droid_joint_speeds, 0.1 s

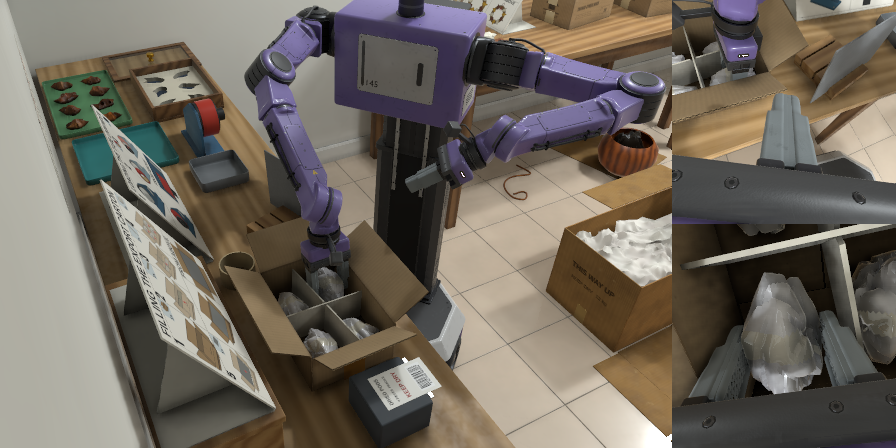R joints 95 -2 52 60 99 62 -16, 576 32 57, 8 11 -99, 79 -61 -1, 60. L joints 117 91 57 138 105 40 -47, 414 154 266, 34 -77 -54, -92 -40 0, 0. Torso joints 794. Base. Camera 1455 454 1013, -71 -33 -62, -42 91 0

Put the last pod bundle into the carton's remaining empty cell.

[-0.07, -0.02, -0.01, -0.06, -0.01, -0.03, -0.01, 0.38, 0.00, 0.00, 0.00, 0.00, 0.00, 0.00, 0.00, 1.00, 0.000, 0.000, 0.000, 0.00]
